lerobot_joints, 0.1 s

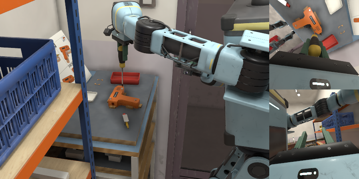R joints 5 19 -30 129 -58 42 -86, 259 9 1135, 6 87 48, 100 -9 3, 52. L joints 105 -7 -92 45 -85 92 109, 553 -37 1088, 1 1 -100, 84 -54 0, 29. Torso joints 509. Base. Camera 16 989 1571, 37 -79 -49, -91 -42 0
{"right_j1.pos": 5.5, "right_j2.pos": 19.4, "right_j3.pos": -29.6, "right_j4.pos": 129.4, "right_j5.pos": -57.6, "right_j6.pos": 41.8, "right_j7.pos": -86.1, "right_grip.pos": 47, "left_j1.pos": 105.2, "left_j2.pos": -6.6, "left_j3.pos": -91.7, "left_j4.pos": 45.1, "left_j5.pos": -85.1, "left_j6.pos": 92.2, "left_j7.pos": 109.1, "left_grip.pos": 27, "t1.pos": 508.7, "forward.pos": 0.0, "left.pos": 0.0, "turn_left.pos": 0.0}

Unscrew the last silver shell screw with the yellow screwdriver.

{"right_j1.pos": 5.4, "right_j2.pos": 19.4, "right_j3.pos": -29.6, "right_j4.pos": 129.4, "right_j5.pos": -57.6, "right_j6.pos": 41.8, "right_j7.pos": -86.2, "right_grip.pos": 47, "left_j1.pos": 105.2, "left_j2.pos": -3.6, "left_j3.pos": -91.0, "left_j4.pos": 50.6, "left_j5.pos": -85.3, "left_j6.pos": 92.4, "left_j7.pos": 83.7, "left_grip.pos": 0, "t1.pos": 508.8, "forward.pos": 0.0, "left.pos": 0.1, "turn_left.pos": 0.0}
